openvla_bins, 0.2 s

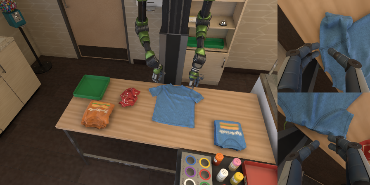R 165 -107 1603, 4 74 68, -76 46 -45, 20, tips 0 -19 145, 12 18 146, -12 18 146. L 458 -55 1531, 22 71 67, -74 57 -36, 19, tips 0 18 145, 12 -18 146, -12 -18 147. Base. Camera 1190, -6 -68 -73

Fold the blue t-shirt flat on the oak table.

125 128 124 129 132 133 40 128 128 128 128 128 128 128 128 128 126 128 122 127 129 129 39 128 128 128 128 128 128 128 128 128 128 128 128
